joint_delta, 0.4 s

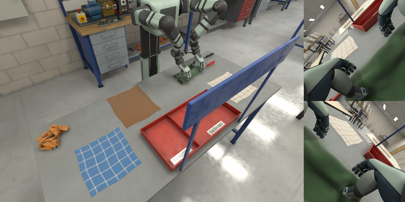R joints 100 3 42 117 43 48 9, 409 -24 38, -1 10 -100, 99 14 0, 51, tips 13 7 105, 18 71 106, 3 71 105, -11 72 102. L joints 102 9 32 128 48 56 30, 385 131 36, 1 -11 -99, -99 -14 0, 58, tips 13 -4 104, 17 -74 105, 3 -74 105, -11 -75 102. Torso joints 837. Base. Camera 1059 -794 770, -57 39 -72, 58 82 -1

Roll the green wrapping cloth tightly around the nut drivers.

R480500485484471514483500t500500500i500500500m500500500r500500500 L477498490479473515477501t500500500i500500500m500500500r500500500
